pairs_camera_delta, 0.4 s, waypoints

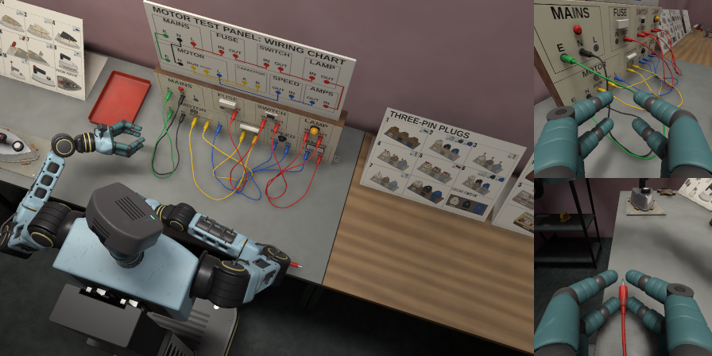R -448 99 1739, -88 -9 47, 29 -88 38, 8, tips 19 -13 129, 19 11 128, -19 11 128, -19 -11 129. L -401 -127 1696, 91 -13 40, 29 89 -36, 22, tips 19 19 131, 19 -19 131, -19 -19 131, -19 19 131. Base. Camera 1682, 2 -39 -92

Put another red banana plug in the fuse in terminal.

R: position x=+0 y=+2 z=+4 rotation rx=-0.1 ry=+0.2 rz=+0.0 grip=+2 thumb thumb_x=+0 thumb_y=+0 thumb_z=+2 index index_x=+0 index_y=+1 index_z=+3 middle middle_x=+0 middle_y=+3 middle_z=+3 ring ring_x=+0 ring_y=-2 ring_z=+3 | L: position x=+0 y=+0 z=+0 rotation rx=+0.0 ry=+0.0 rz=+0.0 grip=+1 thumb thumb_x=+0 thumb_y=+0 thumb_z=+0 index index_x=+0 index_y=+0 index_z=+0 middle middle_x=+0 middle_y=+0 middle_z=+0 ring ring_x=+0 ring_y=+0 ring_z=+0 | base forward=+0 left=+0 turn_left=+0.0
